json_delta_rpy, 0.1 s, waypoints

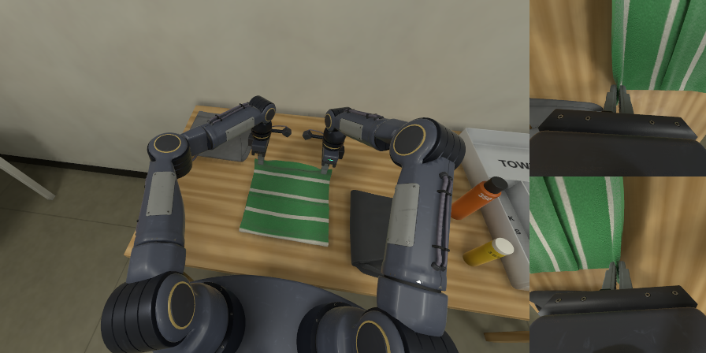R 599 -135 69, -11 0 -99, 99 -5 -11, 5. L 611 103 70, -11 0 -99, -99 5 11, 4. Base. Head 8 55. Camera 47 10 781, 57 8 -82, 14 -99 0

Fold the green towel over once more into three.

{"right": {"position": {"x": -26.1, "y": 0.4, "z": 23.6}, "rotation": {"roll": 0.1, "pitch": -0.9, "yaw": -0.1}, "grip": 0.02}, "left": {"position": {"x": -25.5, "y": 2.0, "z": 23.9}, "rotation": {"roll": 0.1, "pitch": -1.8, "yaw": 0.0}, "grip": 0.02}, "base": {"forward": -0.2, "left": 0.1, "turn_left": 0.0}, "head": {"pan": -0.1, "tilt": 0.0}}
